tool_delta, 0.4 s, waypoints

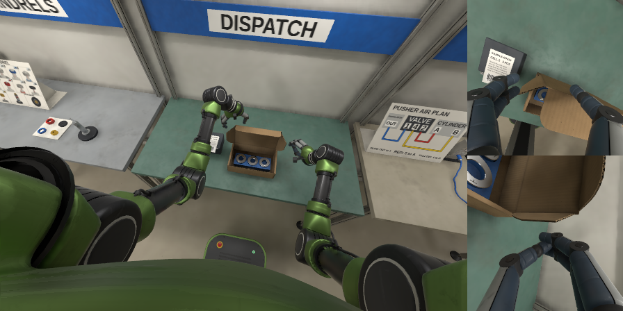R 303 739 495, -37 42 83, -17 -91 39, 0, tips 0 3 141, 12 -1 144, -12 1 144. L 7 685 591, 5 98 19, 99 -7 11, 80, tips 0 49 146, 12 -48 147, -12 -48 147. Base. Camera 1779, 0 86 50, 100 0 0

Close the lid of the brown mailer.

R523515529t500520485i500481488m500483490 L488510537502501484475t500486500i500514500m500514500 B499500500
